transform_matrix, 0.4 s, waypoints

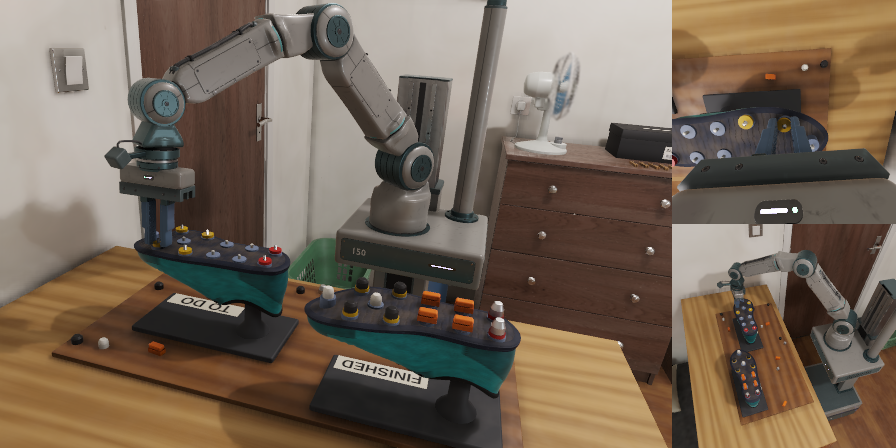R 579 -318 1005, 10 1 -99, 7 -100 0, 19. Base. Camera 1203 183 1334, -89 -27 -36, -31 95 6
matrix: 0.993 0.067 0.100 0.579 0.067 -0.998 0.008 -0.318 0.101 -0.001 -0.995 1.005; gripper: 0.019
base: 0.000 0.000 0.000

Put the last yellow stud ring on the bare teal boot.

matrix: 0.993 0.067 0.100 0.577 0.067 -0.998 0.009 -0.317 0.100 -0.002 -0.995 1.009; gripper: 0.034
